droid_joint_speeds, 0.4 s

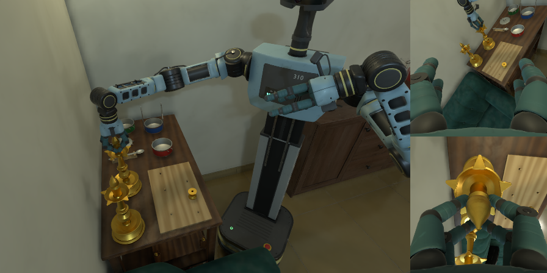R joints 62 54 -46 55 65 -97 -152, 537 -509 259, 0 0 -100, -82 58 0, 23, tips 19 -20 131, 19 20 131, -19 6 126, -19 -6 126. L joints 66 40 -26 117 -79 82 -125, 425 48 571, 19 -83 -53, -91 6 -42, 112, tips 19 66 131, 19 -66 131, -19 -66 131, -19 66 131. Torso joints 813. Base. Camera 980 154 867, -69 -40 -60, -52 86 2

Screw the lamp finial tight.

[0.09, -0.11, 0.07, -0.29, -0.14, 0.03, 2.01, 0.92, 0.000, 0.000, 0.000, 0.000, 0.000, 0.000, 0.000, 0.000, 0.000, 0.000, 0.000, 0.000, 0.00, 0.00, 0.00, 0.00, 0.00, 0.00, 0.00, 0.00, 0.000, 0.000, 0.000, 0.000, 0.000, 0.000, 0.000, 0.000, 0.000, 0.000, 0.000, 0.000, 0.000, 0.000, 0.000, 0.000]
